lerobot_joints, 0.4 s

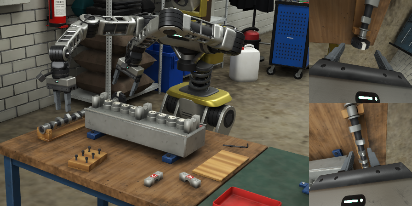R joints 95 20 -112 54 -70 76 -158, 585 -165 101, -2 7 -100, 13 -99 -7, 40. L joints 111 -16 -110 106 89 -44 131, 239 -185 108, 5 -34 -94, 12 -93 34, 90. Torso joints 394. Base. Camera 1742 1293 738, -72 -62 -31, -66 75 4
{"right_j1.pos": 95.2, "right_j2.pos": 20.2, "right_j3.pos": -111.6, "right_j4.pos": 53.5, "right_j5.pos": -69.8, "right_j6.pos": 75.9, "right_j7.pos": -158.2, "right_grip.pos": 36, "left_j1.pos": 111.1, "left_j2.pos": -15.8, "left_j3.pos": -110.4, "left_j4.pos": 106.0, "left_j5.pos": 89.5, "left_j6.pos": -44.2, "left_j7.pos": 130.7, "left_grip.pos": 82, "t1.pos": 394.3, "forward.pos": 0.0, "left.pos": 0.0, "turn_left.pos": 0.0}

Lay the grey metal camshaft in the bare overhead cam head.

{"right_j1.pos": 95.2, "right_j2.pos": 20.3, "right_j3.pos": -111.6, "right_j4.pos": 53.6, "right_j5.pos": -69.9, "right_j6.pos": 75.7, "right_j7.pos": -158.1, "right_grip.pos": 36, "left_j1.pos": 108.9, "left_j2.pos": -16.3, "left_j3.pos": -111.1, "left_j4.pos": 105.0, "left_j5.pos": 87.2, "left_j6.pos": -44.7, "left_j7.pos": 131.6, "left_grip.pos": 82, "t1.pos": 394.6, "forward.pos": 0.0, "left.pos": 0.0, "turn_left.pos": 0.0}
